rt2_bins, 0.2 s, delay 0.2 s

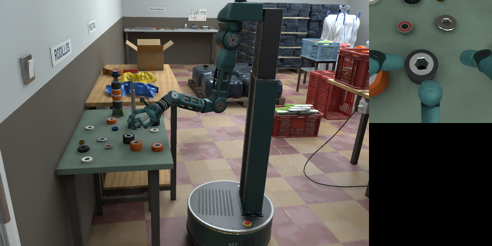R 524 248 68, 75 25 -61, 4 -94 -34, 61, tips 0 -46 145, 44 25 153, 18 -11 99. Base. Camera 214 1639 636, 5 -93 -36, -100 -6 2

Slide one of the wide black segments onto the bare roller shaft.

0 132 132 125 128 128 151 149 128 128 128 128 128 128 128 128 128 128 128 128
